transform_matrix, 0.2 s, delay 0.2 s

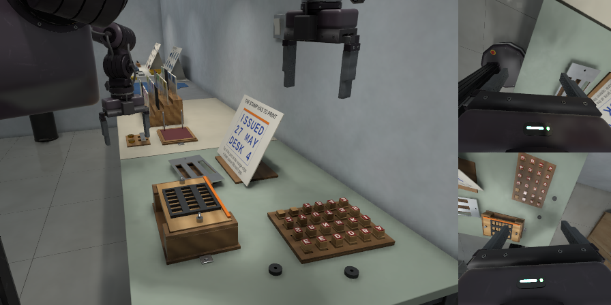R 417 -327 1103, 3 2 -100, -9 -100 -2, 110. L 330 256 891, 0 0 -100, 99 -13 0, 110. Base. Camera -87 -661 1203, 63 69 -36, 74 -67 -1
right matrix: 0.996 -0.089 0.032 0.417 -0.090 -0.996 0.018 -0.327 0.030 -0.021 -0.999 1.103; gripper: 0.110
left matrix: 0.129 0.992 0.000 0.330 0.992 -0.129 0.000 0.256 0.000 0.000 -1.000 0.891; gripper: 0.110
base: 0.000 0.000 0.000

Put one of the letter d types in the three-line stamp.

right matrix: 0.952 -0.288 0.101 0.419 -0.295 -0.954 0.060 -0.382 0.079 -0.087 -0.993 1.099
left matrix: 0.130 0.992 0.000 0.330 0.992 -0.130 0.000 0.256 0.000 0.000 -1.000 0.891
